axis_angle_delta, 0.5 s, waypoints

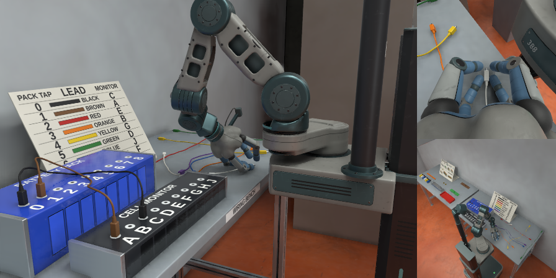R 282 -17 26, -39 -67 -63, -38 74 -55, 25, tips 0 -23 158, 23 0 157, 0 22 157, -22 0 157. Base. Camera -119 1043 360, 45 -87 -23, -89 -46 -1

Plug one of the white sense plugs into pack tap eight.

position: 0.0 0.0 -0.4; rotation: 0.87 -0.25 0.43 0.2; gripper: 1.7; thumb: 0.0 1.0 0.0; index: -0.8 0.0 0.0; middle: 0.0 0.1 0.1; ring: -0.1 0.0 0.1
base: 0.0 0.0 0.0
